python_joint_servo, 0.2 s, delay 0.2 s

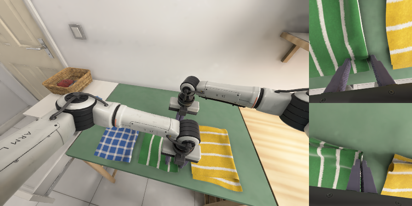R joints 79 28 -94 83 -100 76 69, 518 -129 817, 4 3 -100, -22 -97 -4, 3. L joints 76 -4 -102 93 -105 82 87, 317 -87 796, 0 3 -100, -23 -97 -3, 52. Torso joints 367. Base. Head 0 45. Camera 151 0 1338, 71 0 -71, 0 -100 0
right.servo_j([1.374, 0.494, -1.648, 1.452, -1.742, 1.334, 1.211])
right.gripper.move(0.003)
left.servo_j([1.323, -0.070, -1.780, 1.625, -1.831, 1.424, 1.513])
left.gripper.move(0.052)
torso.move(0.367)
base.move(0.000, 0.000, 0.000)
head.move(0.001, 0.787)

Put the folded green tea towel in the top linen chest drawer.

right.servo_j([1.374, 0.493, -1.648, 1.450, -1.742, 1.334, 1.209])
right.gripper.move(0.000)
left.servo_j([1.317, -0.072, -1.785, 1.618, -1.836, 1.419, 1.511])
head.move(0.001, 0.786)
